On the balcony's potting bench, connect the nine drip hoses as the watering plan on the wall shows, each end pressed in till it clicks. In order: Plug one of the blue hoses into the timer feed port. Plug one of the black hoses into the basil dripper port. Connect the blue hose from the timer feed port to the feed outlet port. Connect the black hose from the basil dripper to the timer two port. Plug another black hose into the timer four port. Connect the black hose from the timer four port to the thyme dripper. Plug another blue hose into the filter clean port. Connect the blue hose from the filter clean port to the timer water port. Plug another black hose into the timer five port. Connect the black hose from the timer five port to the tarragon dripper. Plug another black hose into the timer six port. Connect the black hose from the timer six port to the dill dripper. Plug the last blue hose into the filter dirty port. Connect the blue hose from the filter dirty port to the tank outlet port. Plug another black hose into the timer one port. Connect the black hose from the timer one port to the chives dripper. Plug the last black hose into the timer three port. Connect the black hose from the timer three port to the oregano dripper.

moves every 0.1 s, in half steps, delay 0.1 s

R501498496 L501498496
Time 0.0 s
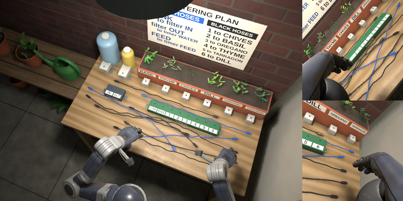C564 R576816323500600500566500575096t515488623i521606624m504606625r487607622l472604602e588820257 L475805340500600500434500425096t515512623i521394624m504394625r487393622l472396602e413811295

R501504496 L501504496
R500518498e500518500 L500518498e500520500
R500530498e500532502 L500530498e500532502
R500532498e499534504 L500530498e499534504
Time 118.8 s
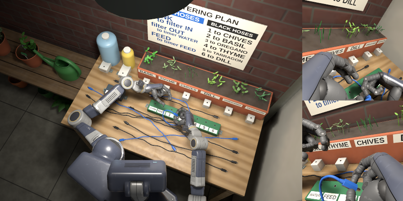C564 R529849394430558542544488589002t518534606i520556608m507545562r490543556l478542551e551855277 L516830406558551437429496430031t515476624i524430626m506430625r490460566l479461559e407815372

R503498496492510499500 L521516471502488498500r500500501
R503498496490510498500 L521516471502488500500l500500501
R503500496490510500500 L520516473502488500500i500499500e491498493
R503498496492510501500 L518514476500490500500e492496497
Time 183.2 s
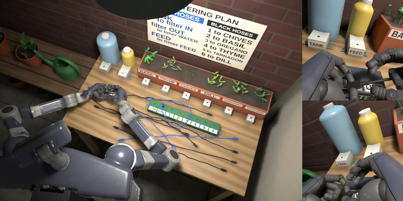C564 R436850430421548537540497591028t515525624i523568625m506568625r490540566l478539560e518838328 L431862434577563493491500400001t517465606i519443607m506455563r490457556l478458551e319815379

hold
hold
L501500496
hold
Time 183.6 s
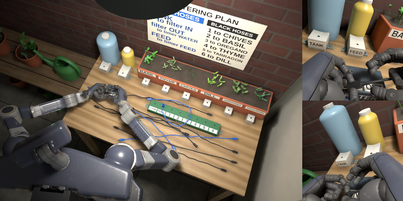C564 R436850430421548537540497591028t515525624i523568625m506568625r490540566l478539560e518838328 L431862434577563493491500400001t517465606i519443607m506455563r490457556l478458551e319815379

L500500498
hold
hold
R498508500500496502500i500501500
R495518503499492506500t500504500i500499500m500498500r500500499l500500499
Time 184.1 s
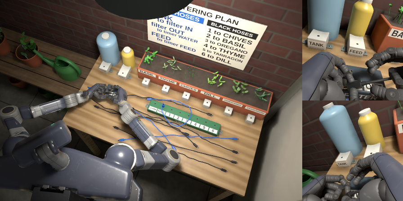C564 R436850430421548537540497591028t515525624i523568625m506568625r490540566l478539560e518838328 L431862433577563493491500400001t517465606i519443607m506455563r490457556l478458551e319816379

R495520505499490508500t500502500i500498500l501500500
R497518506499492508500t500503500i500496500m500497500
R495520503497492506500t500502500i500499500m500499500
R496518501497492506500t500507498i500498499m500497499r500500499l500500499
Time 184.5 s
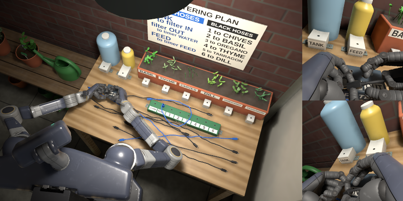C564 R435854431416545531535500594024t515528624i523567625m506566625r490540566l479539559e520834331 L431862434577563493491500400001t517465606i519443607m506455563r490457556l478458551e319816379

R498508502t499500500i500500501m501500500r500500501l500499500 Lt502494497
R498502500t500504499i500498500m500498499r500500499l500500499
Rt500498501i500502501m500501501r500500501l500500501
Rt500504499i500499499m500498499r500500499l500500499
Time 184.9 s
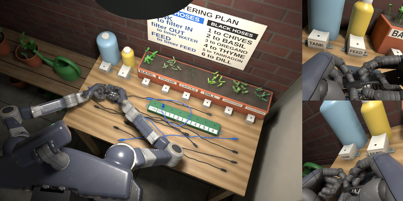C564 R435856431414543527531502595019t515531623i523565625m506564624r490540565l479539559e522831333 L431862434577563493491500400001t518465606i519443607m506455563r490457556l478458551e319816379

Rt500499501i500499500m500500501r500500501l500500501
R500502498t500497501i500499500m500500501
Rm500501501
R500502500r500500501
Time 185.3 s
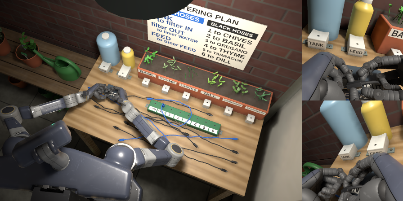C564 R435857431414543527531502595018t515531624i523565625m506564625r490540566l479539559e522832333 L431862433577563493491500400001t518465606i519443607m506455563r490457556l478458551e319816379

hold
hold
hold
Rt500505500i500495500m500495500
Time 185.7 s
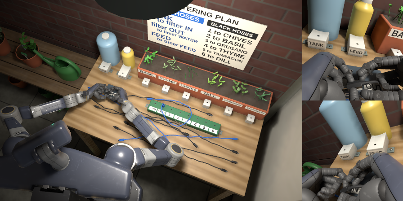C564 R435857432414543528531502595021t515529624i523565625m506564625r490540566l479539560e522832333 L431862433577563493491500400001t518465606i519443607m506455563r490457556l478458551e319816379

hold
Rt500505500i500495500m500495500
Rt500505500i500495500m500495500
Rt500505500i500495500m500495500
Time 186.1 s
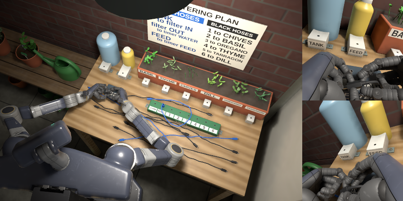C564 R435857432414543528531502595011t515534624i524559625m506559625r490540566l479539560e522832333 L431862433577563493491500400001t518465606i519443607m506455563r490457556l478458551e319816379

Rt500505500i500495500m500495500
Rt500500499i500494500m500500499
Rt500500499i500494499
Ri500493499
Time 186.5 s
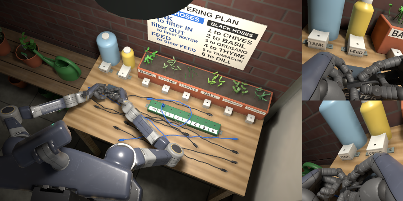C564 R435857432414543528531502595005t515536625i524554626m506557626r490540566l479539560e522832333 L431862433577563493491500400001t518465606i519443607m506455563r490457556l478458551e319816379

Ri500493498
Ri499498499
Rt501506499i498498499m500498500r500500498l500500499
Rt501507498i498498499m500497499r500500497l501500497
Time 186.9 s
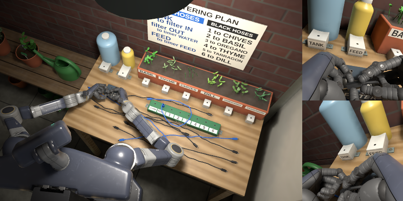C564 R435857432414543528531502595003t515536624i524550625m506557625r490540566l479539560e522832333 L431863433577563493491500400001t518465606i519443607m506455563r490457556l478458551e319816379

hold
Rr500500497l501500497
Rr500500497
Rl500500498
Rr500501497l500501498
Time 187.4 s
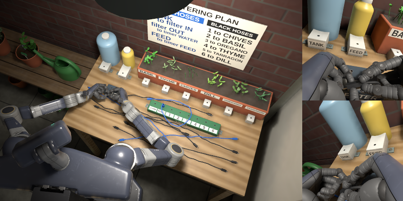C564 R435857432414543528531502595000t515538624i524550625m506557625r490540561l479539556e522831333 L431863433577563493491500400001t518465606i519443607m506455563r490457556l478458551e319816379

hold
Lt501497499i500503499
Rr499501499l500501499 Lt501500500i500501500
Lt500502500i500499500
Lt500503500i500497499
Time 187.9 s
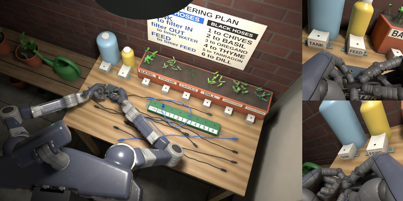C564 R435857432414543527531502595000t515538624i524550625m506556625r490541559l479541553e522831333 L431862433577563493491500400002t517466606i519442608m506455563r490457556l478458551e319816379

Rt500503499r500501499 Lt500504501i500496499
Rt500501500i500499500m500499500r500501500 Lt500507500i499491500m500501503r500501502l500501501
Rr500500501l500499501 Lt499513501i498485501m500500506r500502506l501503503
Rt500502500 Lm500500506r500501504l500501504
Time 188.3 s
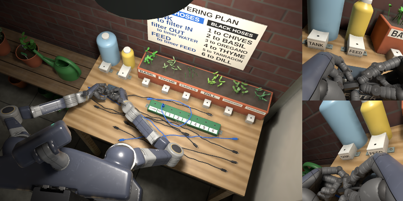C564 R435857432414543527531502595000t515539623i523549625m506555625r490542559l478541553e522832333 L431862433577563493491500400016t517475607i518432607m506456566r490459558l478459552e319816379

Lt499507500i498493500m500500506r500501503l500501503
Rr500500501 Li499498500m500501505r500501505l500499504
Lm500501505l501501505
Lm500500504r500500504
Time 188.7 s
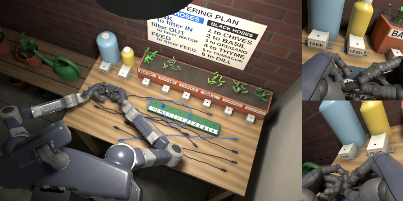C564 R435857432414543527531502595000t515539624i523549625m506556625r490541560l478540554e522832333 L431862433577563493491500400026t516482607i517425608m506457572r490460563l478460556e319816379

Rl501500501 Lm500500504
Lr500500501
L500494498
R498496498 L498486498m500499501e499482508
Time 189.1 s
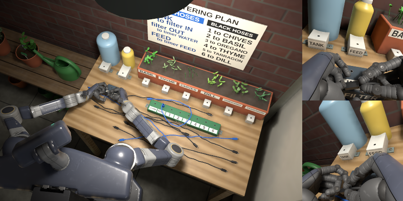C564 R435857432414543528531502595000t515539624i523549625m506556625r490541560l479540555e522832333 L431862433577563493491500400026t516482607i517425608m506457576r490460566l479461559e319816379

R498492498 L496478497e497478510
R500490498 L496472497502498500500e495480507
R508476501496506497500m500498499e507488507 L494466501504498503500m500500499e495482505
R519452505491514495500e510478512 L493462505505496505500m500500498e495488503
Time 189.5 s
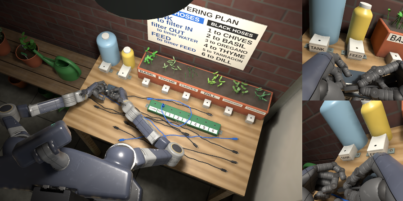C564 R435855432414543528532502595000t515539624i523548625m507556625r490542561l479540555e522831333 L430857434577563494492501400026t516482607i517425608m506456576r490460566l479461559e318812380

R529434510487520492500 L495464503507494505500e498492502
R536426514483524489500 L500470502509494505500e502502500
R540428516482526487500 L503474505511494506500
R542440517482528487500 L508480503511494508500
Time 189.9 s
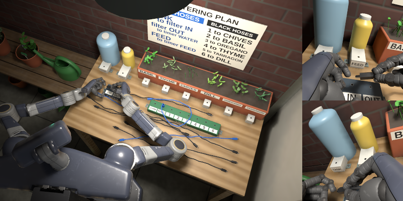C564 R443841435423553536547509588000t515539624i523548625m507556625r490542561l479540555e525825338 L430850435575567501495507400026t516482607i517425608m506456574r490460566l479461559e317811380

R540458516482530487500 L512484504511492508500
R540472516482528487500t500503499e501454549 L516488504511492506500
R542484517480528487500i500498499r500500499l500500499e499452548 L516492502511494506500
R542492519480528487500i500499500e491460547 L518492503509494505500
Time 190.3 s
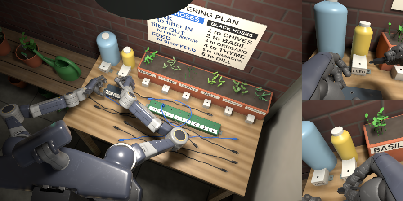C564 R452833439437565543566515574000t515539624i523548625m507556625r490542561l479540555e526815348 L432847437570570511500515401026t516482607i517425608m506456574r490460566l479461559e321815380

R540498518482528487500e487466543 L520494503509494505500
R540498516482528487500l501500500 L522496503511492508500
R540496516482530487500r500500501 L522498501511492508500
R542496519482530487500 L522500499511494506500
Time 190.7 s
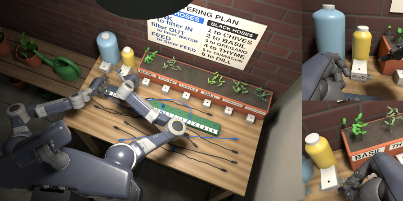C564 R462833444454577544582518555000t515539624i524548625m507555625r490541560l479540554e524807357 L437846438566573520504523403026t516482607i517425608m506456574r490460566l479461559e327818383

R540498518482528487500 L522500501511494506500
R540496518482528487500e476464539 L522500503511492506500
R540498518480528487500 L522500503511492506500
R540502518480528487500 L522500501509494507500
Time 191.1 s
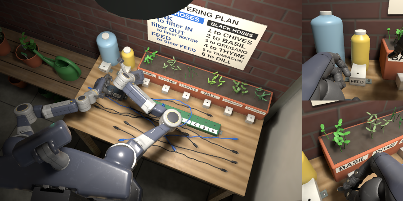C564 R472833449471587541593515533000t515539624i524548625m507555625r490541561l479540554e519800366 L442847440561574529508531405026t516482607i517425608m506456574r490460566l479461559e334822384

R539510520482528487500 L522500501509494507500
R539518520482528487500 L520498501509494505500e535500511
R540532518482528487500 L518500501509494505500e531498511
R538550518484526487500 L516498500510494503500
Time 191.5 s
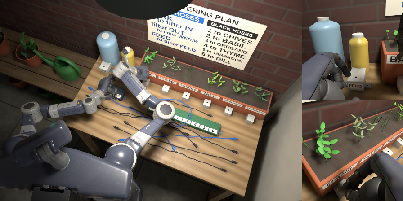C564 R482837453488594531599509510000t515539624i524548625m507555625r490541561l479540554e511796373 L446847441555575537511538408026t516482607i517425608m506456574r490460566l479461559e342822387

R528558514487520490500 L512498500508496503500
R515556506493510495500e476514512 L508500499504498503500
R506540499498504498500e489512504 L506500499502498502500
hold
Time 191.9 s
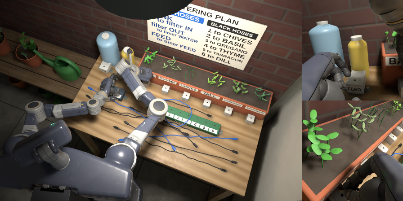C564 R487849456497597524600504497000t515540624i524548625m507555625r490541561l479540554e504798378 L449847442552574542512542410026t516482607i517425608m506456574r490460566l479461559e347823388

R500500498
R498498498500500500500
hold
hold
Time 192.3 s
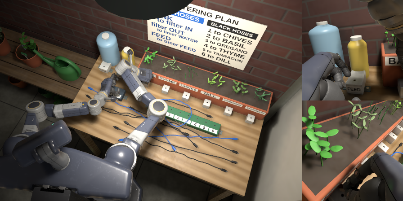C564 R488850456497597524600504496000t515540624i524548625m507555625r490541561l479540554e503799378 L449847442552574542512542410026t516482607i517425608m506456574r490460566l479461559e348823388

L484492510
L471488520
L466486523
L471488520e476486500
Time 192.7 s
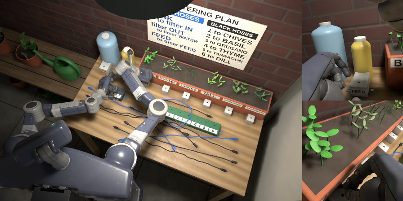C564 R488850456497597524600504497000t515540624i524548625m507555625r490541561l479540554e503799378 L445846445552575542512542410026t516482607i517425608m506456574r490460566l479461559e345822388

L484492512
hold
hold
hold
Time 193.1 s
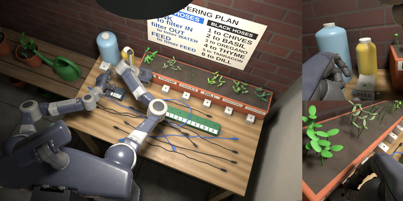C564 R488850456497597524600504497000t515540624i524548625m507555625r490541561l479540554e503799378 L442845447552574542512542410026t516482607i517425608m506456574r490460566l479461559e341820388

R494504487
R489512478
R493516481
R497514491
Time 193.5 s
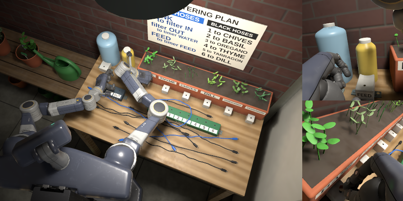C564 R486852453497597524600504497000t515540624i524548625m507555625r490541561l479540554e504800377 L442845447552574542512542410026t516482607i517425608m506456574r490460566l479461559e341820388

R499508504 L498498498
R502502510
R504502515
R504506517
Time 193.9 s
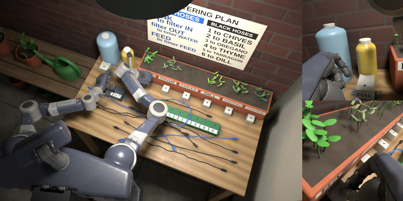C564 R487853454498597524600503496000t516540624i524548625m506554624r490541561l479540554e504801377 L442844447552574542512542410026t516482607i517425608m506456574r490460566l479461559e341820388

hold
R497506504
hold
R498506502
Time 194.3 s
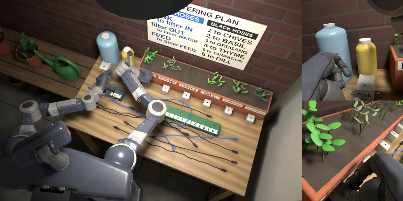C564 R487853456498597524600503496000t517539624i524548625m506554623r490541561l479540554e502801378 L442844447552574542512542410026t516482607i517425608m506456574r490460566l479461559e341820388

Rt499504499i499498499m500499501r500500499
R498512502t499505499
R498516500500500500500r500501498l500501499
R498522500t499505498r500501498
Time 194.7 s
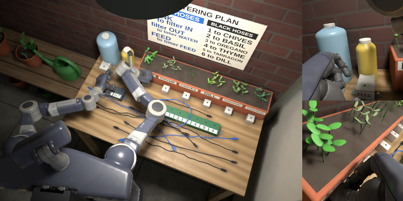C564 R488854456498597524600503496000t516540624i524548625m506553623r490541560l479540554e502801378 L442844447552574542512542410026t516482607i517425608m506456574r490460566l479461559e341820388

R496526499l500501498
R494530499
R496532499r500500499
R498528500
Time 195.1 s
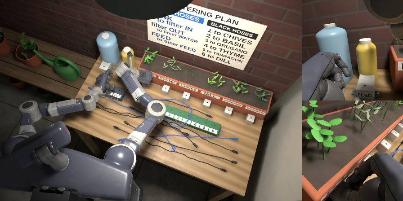C564 R487856456498597524600502496000t517540623i523547625m506548620r490542558l479541552e502802378 L442844447552574542512542410026t516482607i517425608m506456574r490460566l479461559e341820388

hold
hold
hold
hold
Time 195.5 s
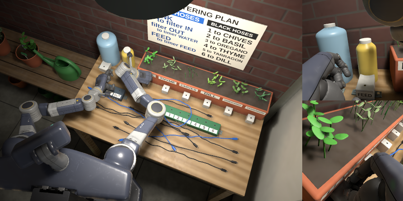C564 R487856456498597525600503496000t517540623i523547625m506548620r490542558l479541552e502803378 L442844447552574542512542410026t516482607i517425608m506456574r490460566l479461559e341820388

hold
hold
hold
hold
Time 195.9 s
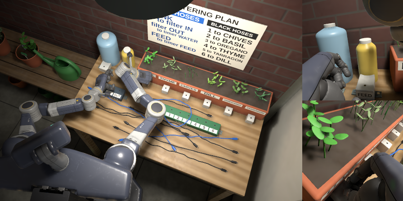C564 R487856456498597525600503496000t517540623i523547625m506548620r490542558l479541552e502803378 L442844447552574542512542410026t516482607i517425608m506456574r490460566l479461559e341820388

hold
hold
hold
hold
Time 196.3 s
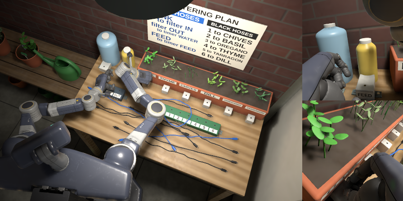C564 R487856456498597525600503496000t517540623i523548625m506548620r490542558l479541552e502803378 L442844447552574542512542410026t516482607i517425608m506456574r490460566l479461559e341820388

hold
R500510498
R500500498
R500494498
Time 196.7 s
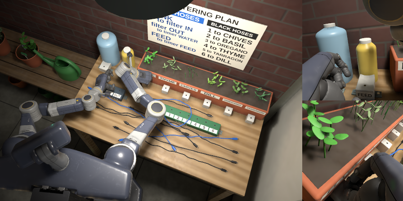C564 R487856456498597524600503496000t517540623i524548625m506548621r490542558l479541552e502802378 L442845447552574542512542410026t516482607i517425608m506456574r490460566l479461559e341820388

R500490498
Ri499497499 L499498496
hold
R502492498
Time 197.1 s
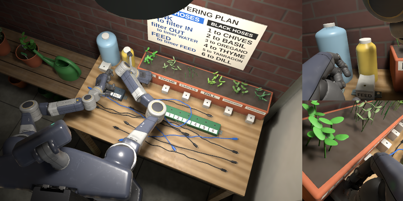C564 R487855456497597523600503496000t516541623i524550625m506549622r490542558l479541552e502802378 L442844447552574542512542410026t516482607i517425608m506456574r490460566l479461559e341820388

hold
hold
hold
R500496498 Lt500496500i500504500
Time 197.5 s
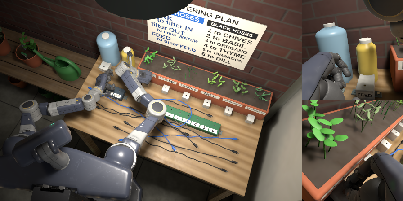C564 R487855456498597524600503496000t516541623i524549625m506550622r490542558l479541552e502802378 L442844447552574542512542410026t516482607i517425608m506456574r490460566l479461559e341820388

R498500498500500500500t500499500i500501500m500506502r500499501l501500501 Lt500495500i500505500
Rt499492501i500510501m501512503r500499502l501498503
Rt499487501i501516501m501516503r500498506l501498506
Rt499488501i500516500m501516503r500500505l500499504 Lt500501499i500502499m500500499
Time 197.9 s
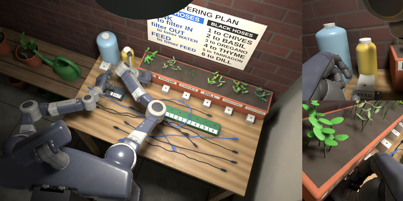C564 R486855456497597524600503496002t515537624i524554626m506554623r490541559l479540554e502802378 L442844447552574542512542410019t516477607i517430608m506456574r490460566l479461559e341820388

R502496498i499514499m500515503r500500504l500500502 L500496498t500501500i500499500m500501500
R498476498t500497500i499505499m500506501l500500502e501482504 L500476498t500502500i500501500
R497448493m499500500r500500502e505470505 L500454498t500498499i500504499m500500498r500499498l500500498
R493430481m500498499l500500502e512468500 L498448498t500499500i500501500m500499500r500499500l501500500
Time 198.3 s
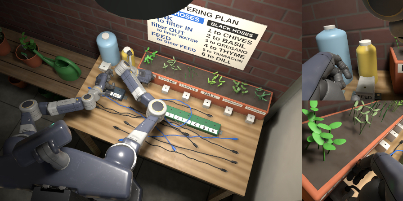C564 R487851456498597524600503496026t515528624i523568625m506569626r490541564l479539558e502800378 L442841447552574542512542410020t516478606i517431607m506457574r490460566l479461559e341819388

R485426467500496500500i500499500r500499501e519470493 L499456496t501498500i500498500r500500501l500500501
R481436453502486500500m500499500 L500474498m500500501l500500501
R478452442506476501500 L500490498
R478470442506470501500
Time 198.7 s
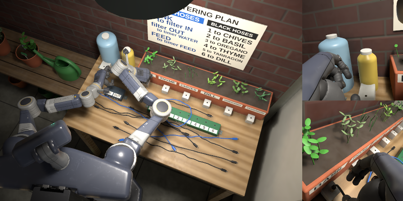C564 R483836446495596526600504507025t515527624i523567625m506567625r490540566l479539559e511794374 L442834447552575542512542410018t517476606i517430607m506456574r490460566l478461560e341815391

R478480446506468501500
R478486448506468501500e540498464
R480486448506468501500
R480484448508466501500
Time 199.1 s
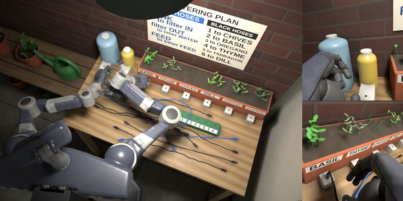C564 R478832434488595528595503531025t515527624i523567625m506567625r490540566l479539559e520794365 L442834447552574542512542410018t517476606i517430607m506456574r490460566l478461560e341815390

R480484448508466501500
R480486448506468501500e533498458
R479486452506470501500
R484488461506474501500
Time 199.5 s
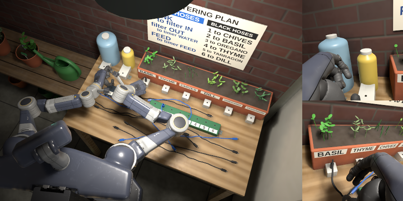C564 R474829424480593530584501554025t515527624i523567625m506567625r490540566l479539559e528795356 L442834447552574542512542410018t517476606i517430607m506456574r490460566l478461560e341815391

R488490470504480501500
R493494483
R497498493500498500500
hold
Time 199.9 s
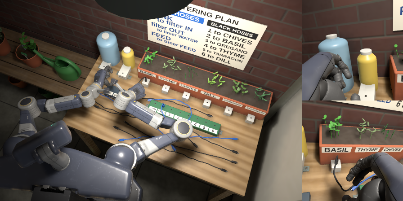C564 R472828420477593530579500561025t515527624i523567625m506567625r490540566l479539559e530795352 L442833447552574542512542410018t517476606i517430607m506456574r490460566l478461560e341815391

hold
hold
R504522503492496497500t500503500i500497500m500496500
R507544505485492494500t500504500i500496500m500495500
R511556508481490493500m500495500e498504502
